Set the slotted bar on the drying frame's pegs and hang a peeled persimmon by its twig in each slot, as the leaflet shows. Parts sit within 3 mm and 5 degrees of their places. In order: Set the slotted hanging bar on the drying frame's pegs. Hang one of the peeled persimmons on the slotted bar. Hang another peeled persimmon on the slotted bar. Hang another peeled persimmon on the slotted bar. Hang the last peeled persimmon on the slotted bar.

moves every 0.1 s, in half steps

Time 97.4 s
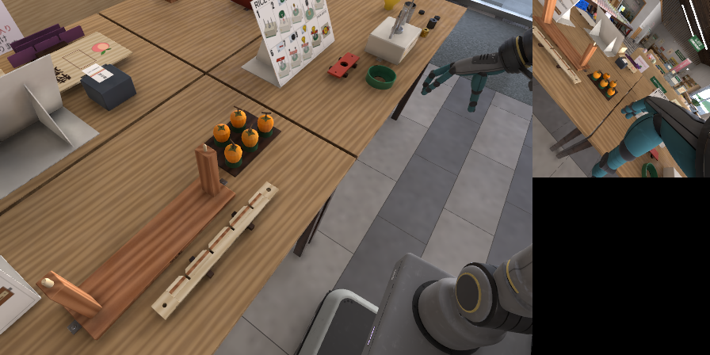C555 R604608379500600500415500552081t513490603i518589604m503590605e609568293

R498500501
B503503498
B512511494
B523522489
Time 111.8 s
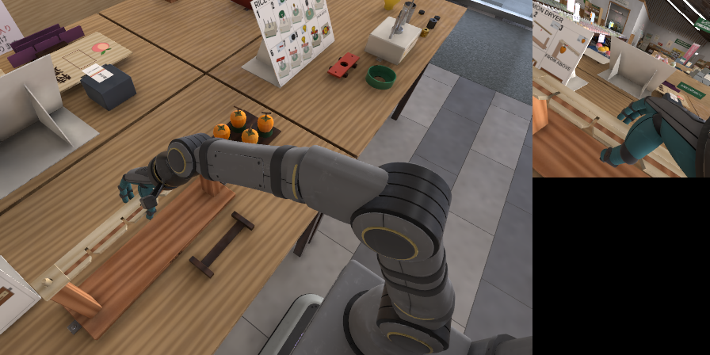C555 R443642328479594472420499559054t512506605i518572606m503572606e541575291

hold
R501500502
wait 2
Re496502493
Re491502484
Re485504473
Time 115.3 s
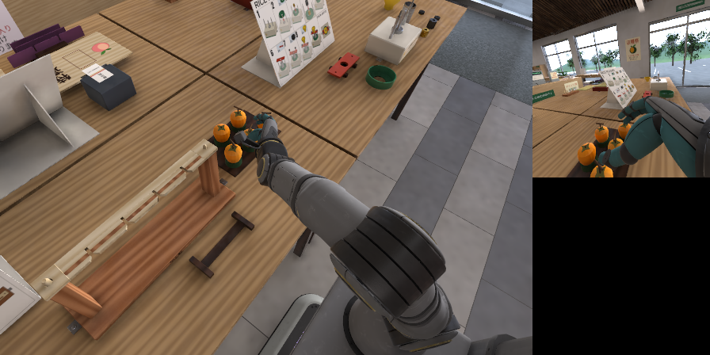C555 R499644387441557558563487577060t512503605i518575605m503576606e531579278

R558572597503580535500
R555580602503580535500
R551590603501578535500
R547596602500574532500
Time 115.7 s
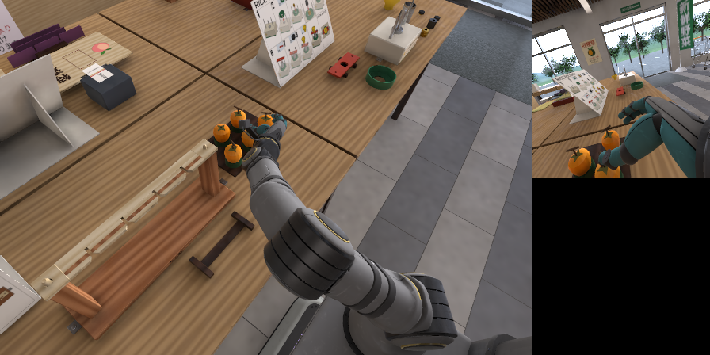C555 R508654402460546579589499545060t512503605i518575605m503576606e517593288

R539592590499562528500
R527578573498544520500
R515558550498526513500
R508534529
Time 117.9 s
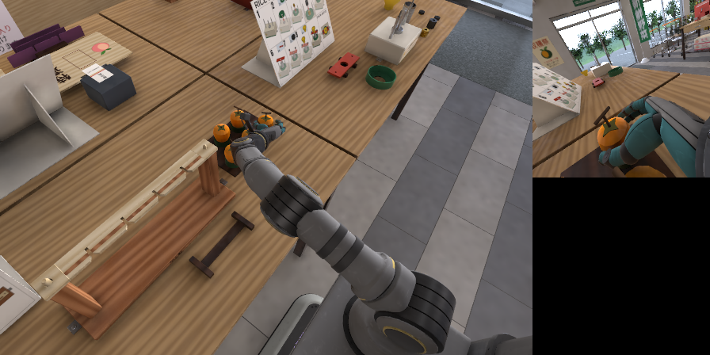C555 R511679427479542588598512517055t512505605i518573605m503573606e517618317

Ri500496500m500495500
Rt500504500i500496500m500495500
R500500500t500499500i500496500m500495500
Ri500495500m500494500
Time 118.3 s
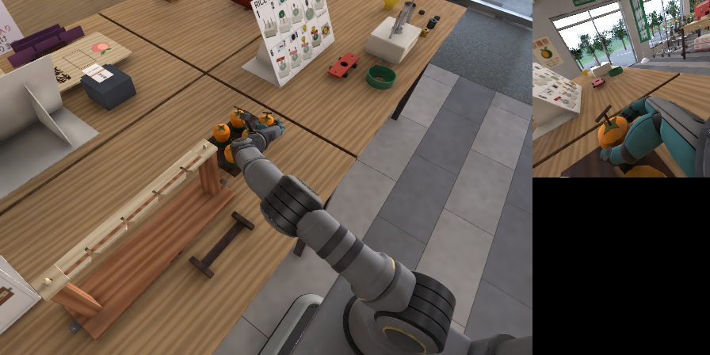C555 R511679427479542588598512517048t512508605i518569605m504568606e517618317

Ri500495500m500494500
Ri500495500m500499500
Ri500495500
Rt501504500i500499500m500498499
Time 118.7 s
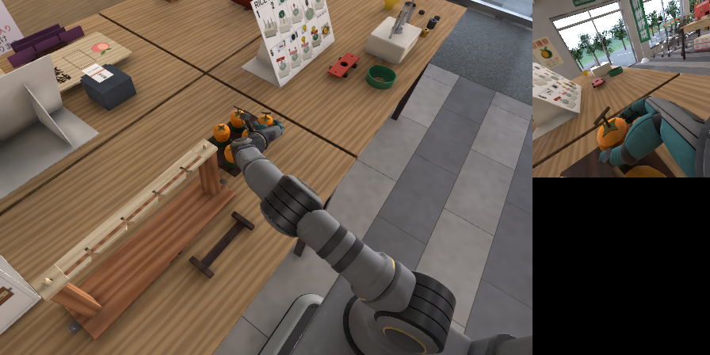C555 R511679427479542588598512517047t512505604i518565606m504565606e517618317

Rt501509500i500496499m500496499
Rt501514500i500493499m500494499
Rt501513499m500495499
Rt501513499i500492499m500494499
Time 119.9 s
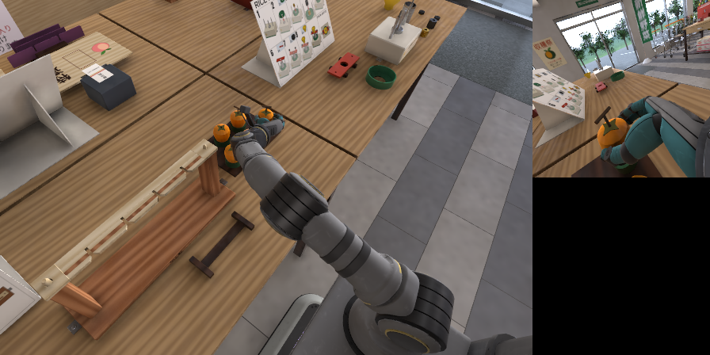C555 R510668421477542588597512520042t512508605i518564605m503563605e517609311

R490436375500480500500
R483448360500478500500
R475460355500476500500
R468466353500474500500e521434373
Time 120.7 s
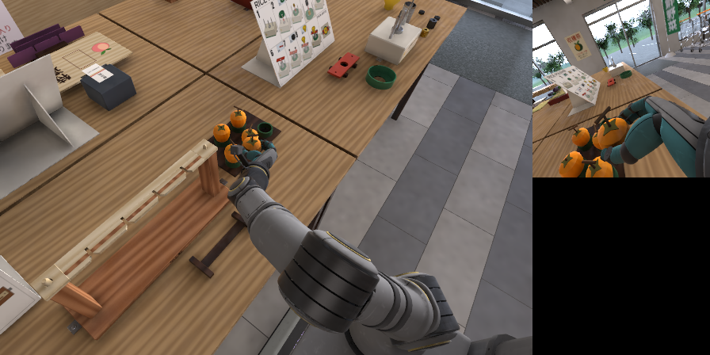C555 R500656379455542579589511545042t512508605i518563605m503563605e521587276

R439484362499468498500e563454429
R434486364500468500500e563458441
R430488365500468500500e560464453
R424490367500466500500e556470460
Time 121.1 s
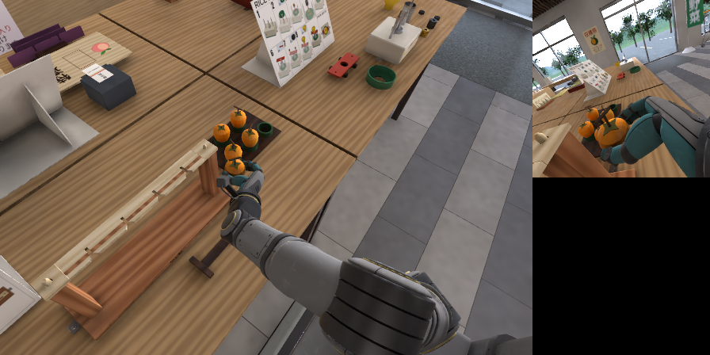C555 R490654359443542570580511559042t512508605i518563605m503563605e531581266

R420490368500466500500e548478467
R419492371500466500500e541484472
R416492374500468500500e532490475
R412492375500468500500e521496476
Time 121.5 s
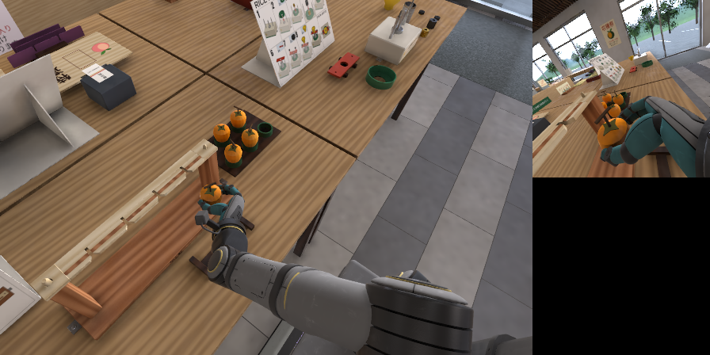C555 R477653339432543559569511571042t512508605i518563605m503563605e537578262

R409492379500470500500e513502475
R405492380500470500500e504506473
R402494383498470501500e495512472
R399494386498470501500e488516470
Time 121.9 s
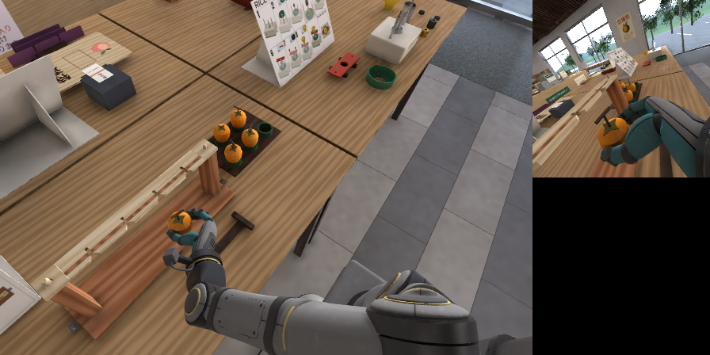C555 R463652321424543549558511581042t512508605i518563605m503563605e538578258

R396494389498472501500e482522470
R393494394500474500500
R389494402500476500500
R391494414500478500500
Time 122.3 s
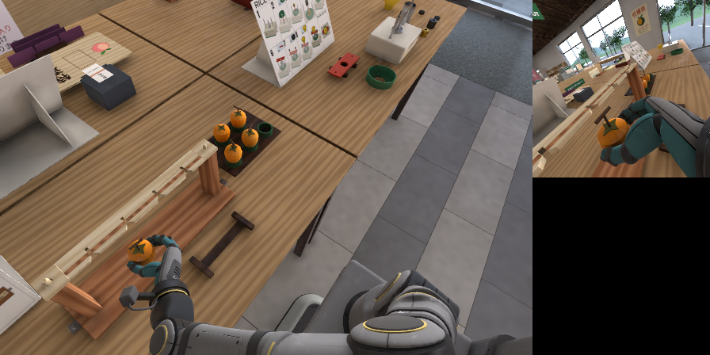C555 R446651305418543538547511588042t512508605i518563605m503563605e535582253

R403496437
R423496460
R449498481
hold
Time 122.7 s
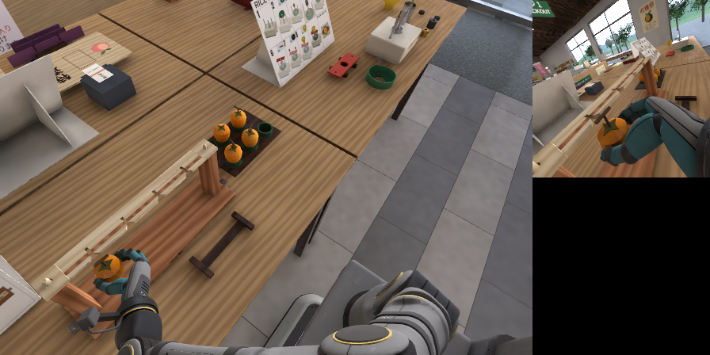C555 R435651299416543534542511590042t512508605i518563605m503563605e529587252

hold
hold
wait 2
R491498511499498498500
R480498522
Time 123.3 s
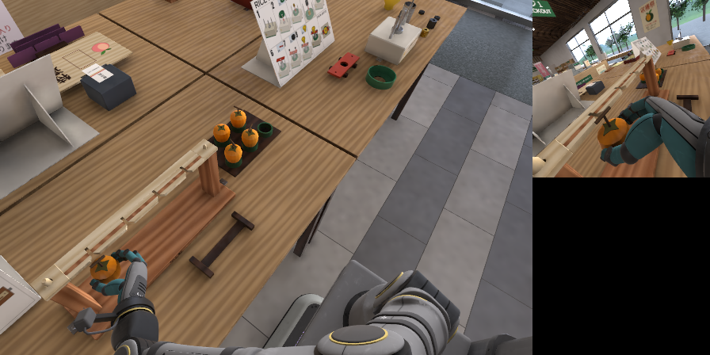C555 R434651299416543534542511590042t512508605i518563605m503563605e528588252

R470498529499498496500
R464498531
R465498528
R472498524500500500500
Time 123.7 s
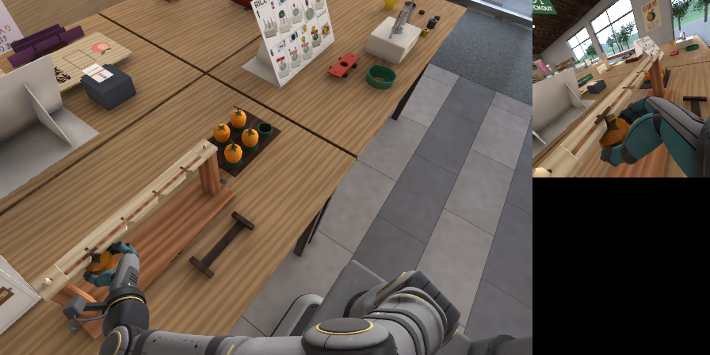C555 R429651303417544533541511590042t512508605i518563605m503563605e525590254

R482500516
R492502509
R497504505
R501508502
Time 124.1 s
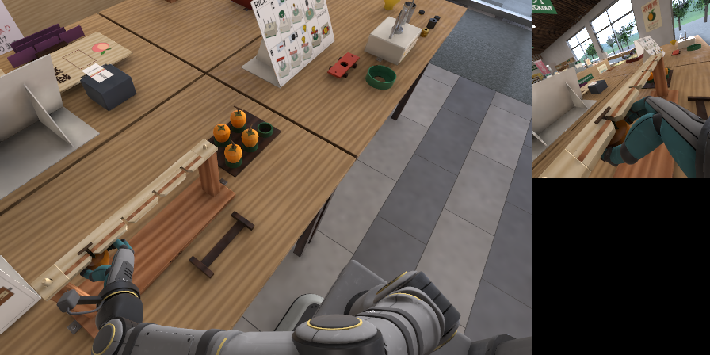C555 R427651304417544533541511590042t512508605i518563605m503563605e523591255

hold
hold
hold
hold
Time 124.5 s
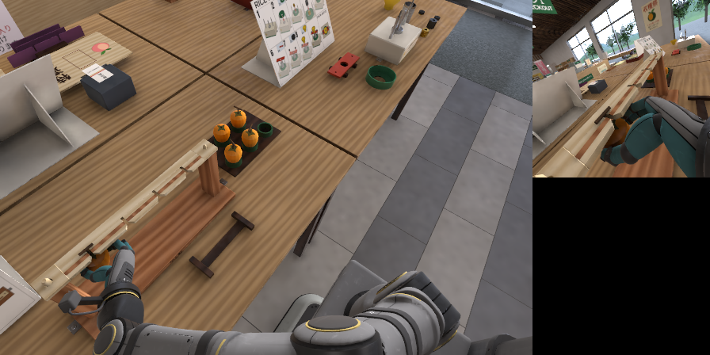C555 R427652304417544533541511590042t512508605i518563605m503563605e523592255

Rt501509499i499495499m500497499
Rt500503500i500498500m500499500
Rt500499500i500501500m500501500
Rt500499500i500501500m500501500
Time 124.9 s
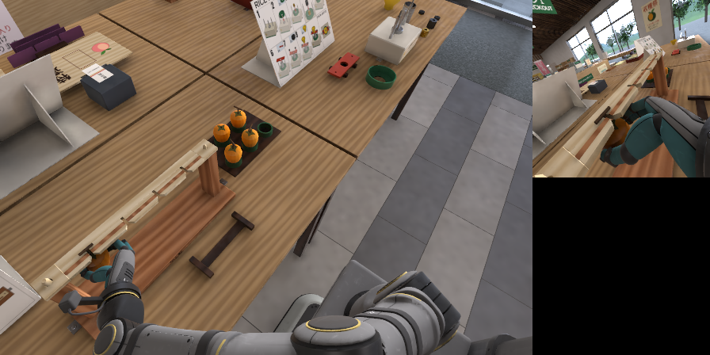C555 R427652304417544533541511590045t512506604i518565605m503564606e523592255

Rt500499500i500502500m500502500
Rt500498500i500502500m500502500
Rt500495500i500507500m500507500
Rt500490500i500513500m500514500
Rt501492500i500512500m500513500
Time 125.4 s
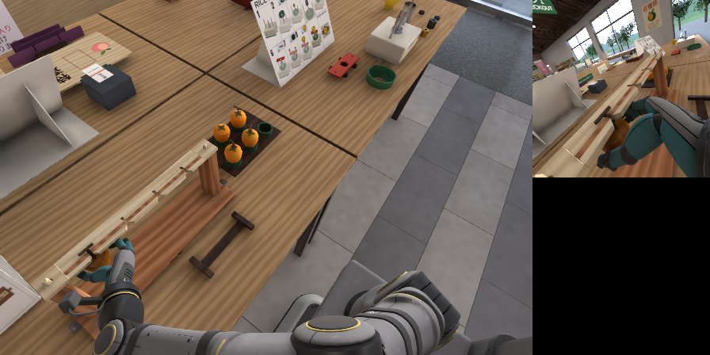C555 R427652304417544533541511590064t512499605i518576606m503575606e523592255

Rt501497500
Rt500502500
Rt500502500
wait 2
R512500492e509498489
R530500482e521490482
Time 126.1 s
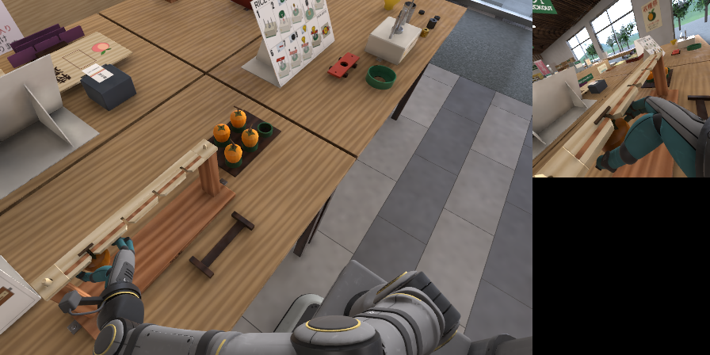C555 R427652304417544533541511590068t513499605i518580606m503580606e523591255

R558500466
R585500465
R604504497500498500500
R614508544500496500500
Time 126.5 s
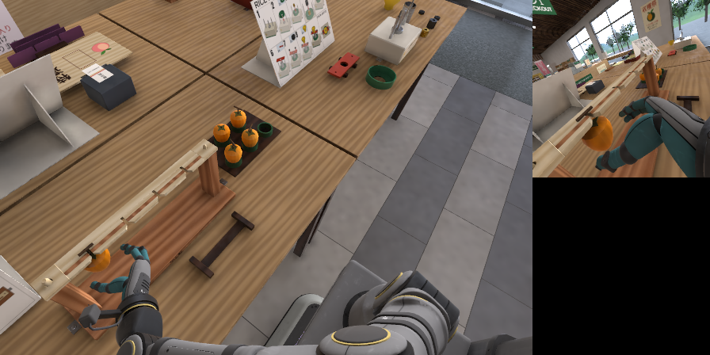C555 R437652299416544533541511591068t513499605i518580606m503580606e530587252

R613514587499494498500e555450520
R611516613499494496500e544458525
R607518625499492496500
R603518630499492496500
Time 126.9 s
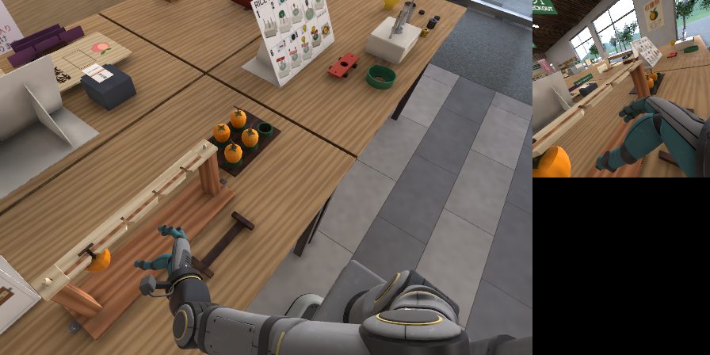C555 R453654313415544530538510592068t513499605i518580606m503580606e538580255

R602516635497492497500
R598516636497492497500
R596516637497492497500
R594516637499490496500
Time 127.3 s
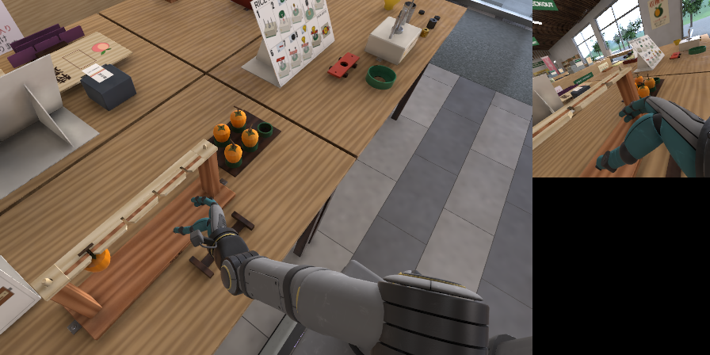C555 R467656333415546526534511593068t513499605i518580606m503580606e540576263

R592516638499490496500
R591514638499490496500
R587512640499488496500
R585512640499488496500
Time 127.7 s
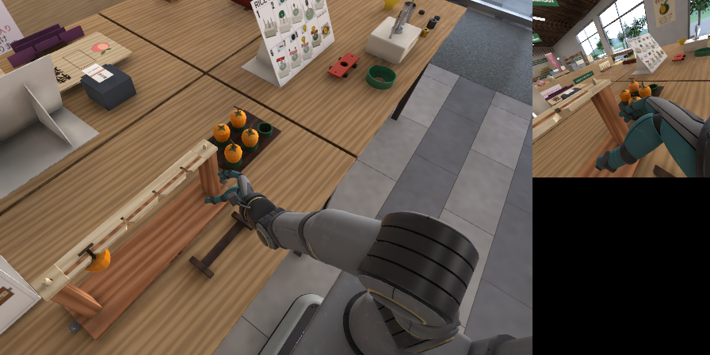C555 R481658353414547521530511595068t513499605i518580606m503580606e540574277

R584512643499488496500e485516594
R584514643497490497500e481526595
R584514645497490497500e480534597
R582514645497490497500
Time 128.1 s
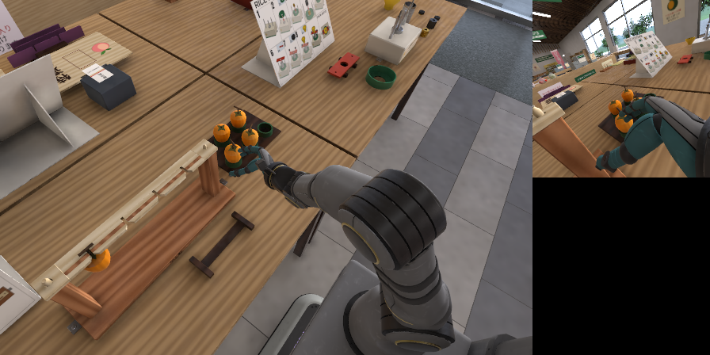C555 R493660374414548516524511596068t513499605i518580606m503580606e537577291

R580516646
R577518647499492496500
R570524645499492496500e492568610
R559528638e495574605
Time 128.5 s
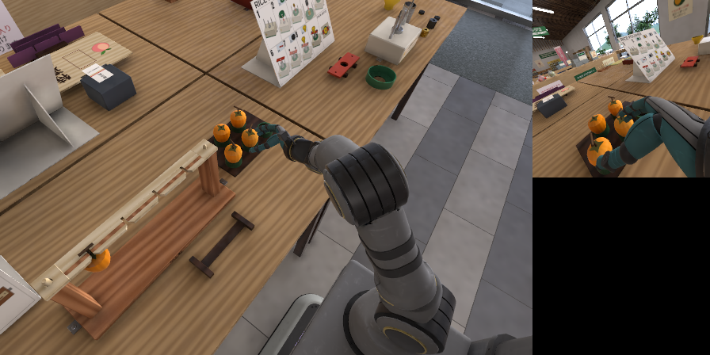C555 R504662395414549512520511597068t513499605i518580606m503580606e536585307

R539532611499494498500e495572586
R519532582
R503524547
hold
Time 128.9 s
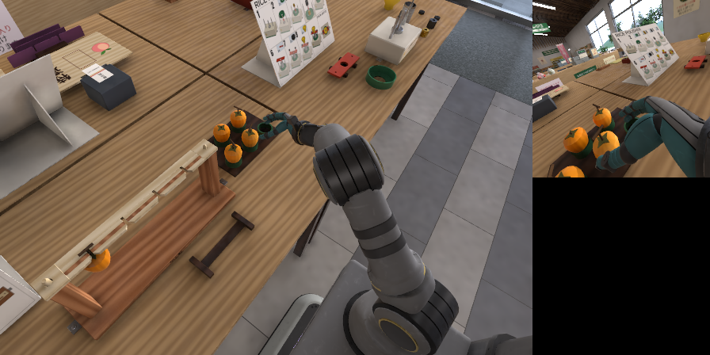C555 R509667410414550509517512598068t513499605i518580606m503580606e535594319

hold
hold
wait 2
R500500500
R498502501t500503500i500498500m500498500
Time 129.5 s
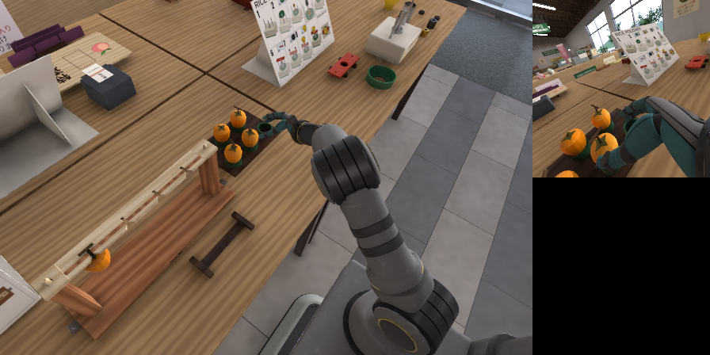C555 R508668411414550509517511598068t513499605i518580606m503580606e535595320

R488516502t500504500i500496500m500496500
R473532503t500502500i500499500m500499500
R461546503t500507500i500496500m500498499
R457554504500502500500t500501500i499500500m500500499
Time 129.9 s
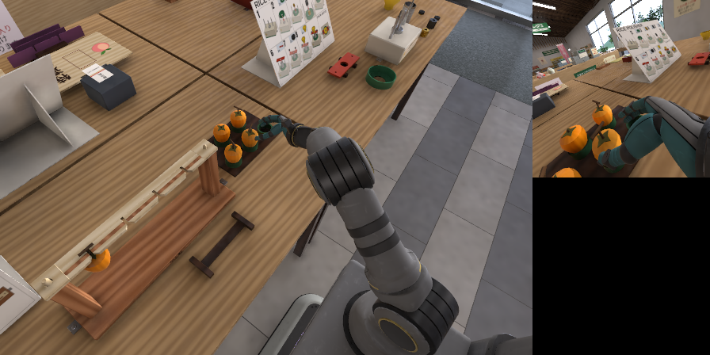C555 R505672411414550509517511598059t513504605i518576606m503577605e534598321

R457552504t500505500i500497500m500498500
R461548503t500498500i500500499
R472534503
Ri500501500
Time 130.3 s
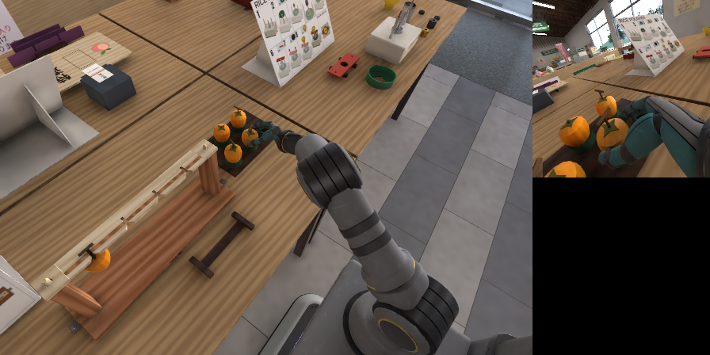C555 R499679412414550510518511598059t513504605i518575605m503575605e531603322

hold
hold
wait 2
Rt500504500i500495500m500495500
hold
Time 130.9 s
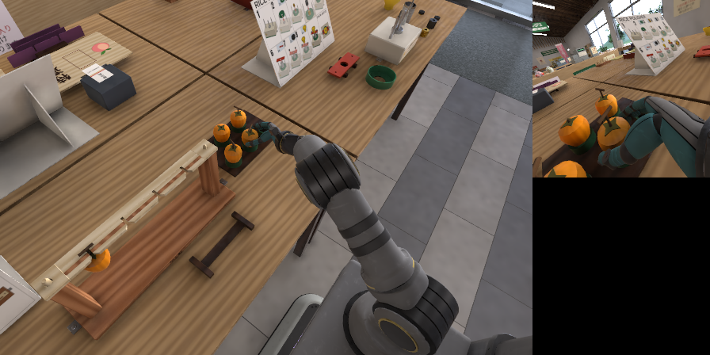C555 R499680412414550510518511598058t513504605i518575605m503574605e531604323

Rt500504500i500495500m500495500
R500500500t500504500i500495500m500495500
Rt500504500i500495500m500495500
Rt500504500i500495500m500495500
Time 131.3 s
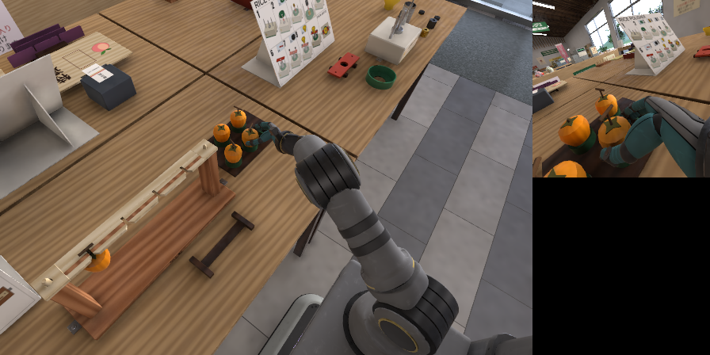C555 R499680412414550510518511598047t513508605i518568605m503568605e531604323

Rt500499500i500495500m500500499
Rt499500500i500499500m500499500
Rt500505500i500498500m500498500
Rt501511499i500496499m500496499
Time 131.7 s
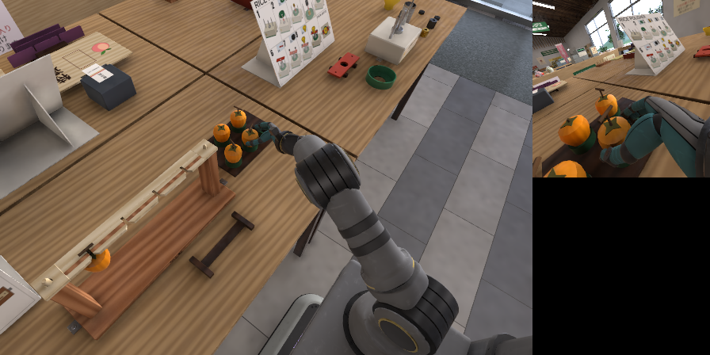C555 R499680412414550510518511598046t512508605i518566605m503567605e531604323

Rt501513499i500494499m500496499
Ri500494499m500496499
Rt501512499i500492499m500494499
hold
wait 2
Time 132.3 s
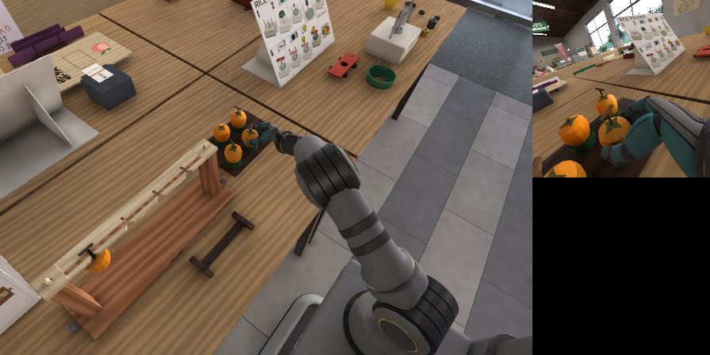C555 R499680412414550510518511598041t513511605i518564605m503565605e531604323

R500480500
R501460496
R504434480e506448466
R507416458500502500500
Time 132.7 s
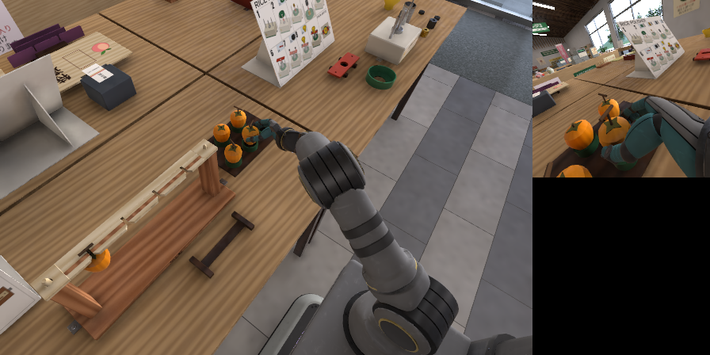C555 R499674411414550510518511598041t513511605i518564605m503565605e531601321

R505416420500506500500
R502424387500510500500
R491440360500512500500
R482454346500512500500e530410376
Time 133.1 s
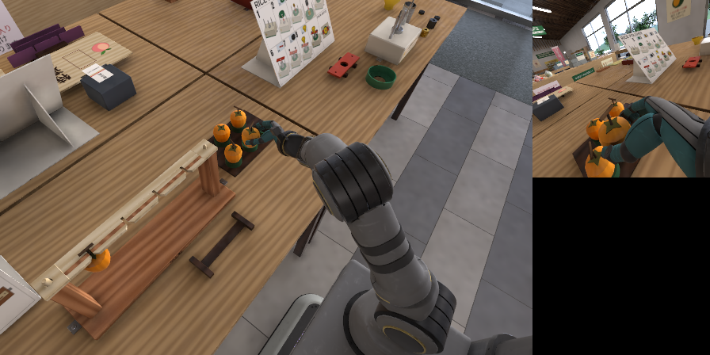C555 R499663395415550515523510597041t513511605i518564605m503565605e533587308

R470464339498512501500e534424375
R459472339498514501500
R449478342498514501500
R441482343497516499500
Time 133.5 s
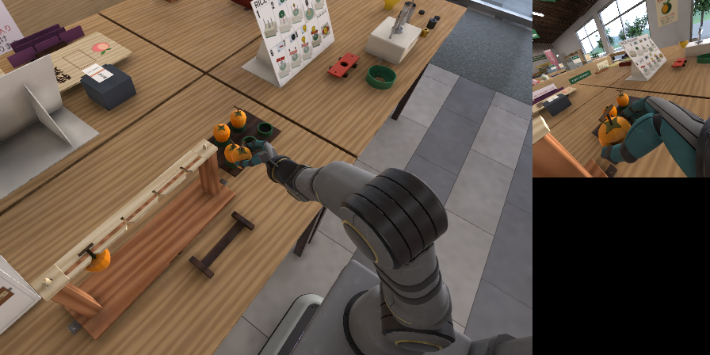C555 R493658373416549521530510595041t513511605i518564605m503565605e538576290

R434486345497516499500e531476384
R426488348497516499500e518494376
R419490352497516499500e496516356
R417488359497516499500e482546327
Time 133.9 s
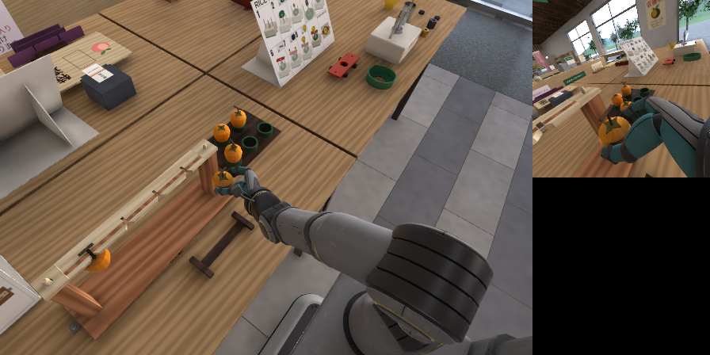C555 R482656351419551528538511592041t513511605i518564605m503565605e541574272

R422486379498514501500
R423484395e480582334
R428482412499506504500e504532423
R428484418501506504500e516500484
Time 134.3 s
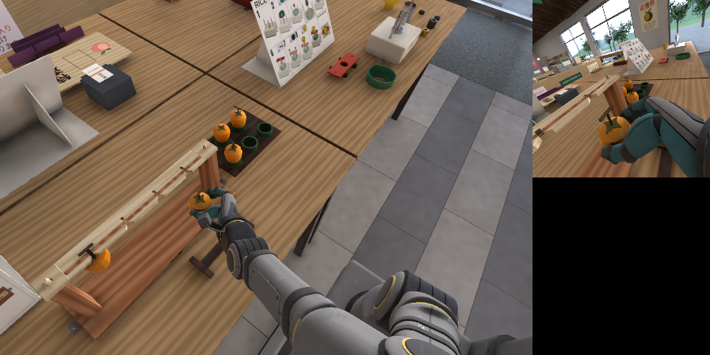C555 R471654336420550532543511590041t513511605i518564605m503565605e538583248

R420484411501510502500e515478525
R409486404500512500500e497488524
R396486398497512499500e477506514
R393488407497512499500
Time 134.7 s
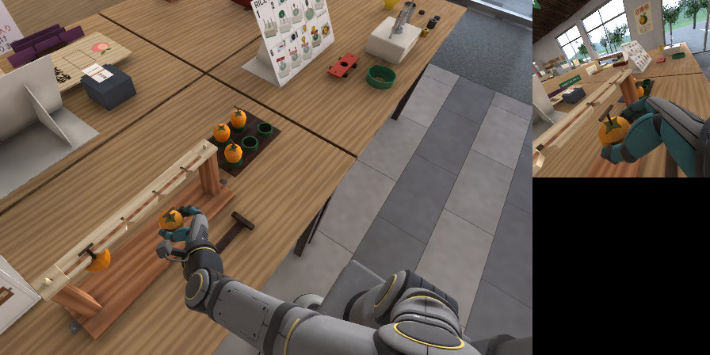C555 R459652324421549537547510588041t513511605i518564605m503565605e539581251

R405492430
R425494458497504499500
R453498480
hold
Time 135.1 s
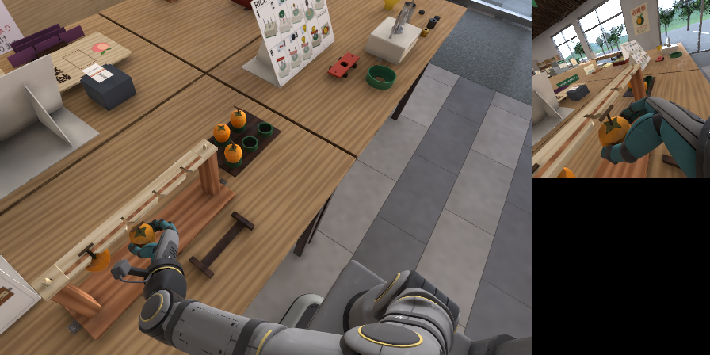C555 R446651315423550539551511586041t513511605i518564605m503565605e533584252

hold
hold
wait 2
R489498510501500497500
R479498518504500492500
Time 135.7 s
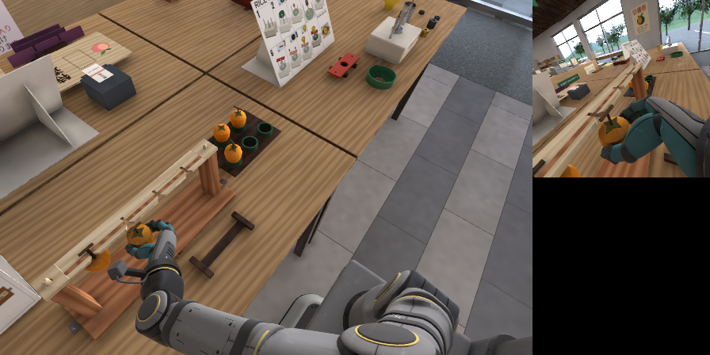C555 R445651315423550539550511586041t513511605i518564605m503565605e532585252

R466498526
R463498529
R466498526
R472498522
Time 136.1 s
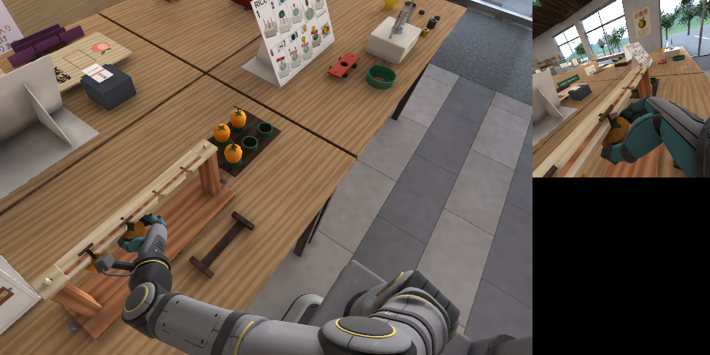C555 R441651318425552540551508586041t513511605i518564605m503565605e527587254

R482500516
R491502509
R497504505
R501506502
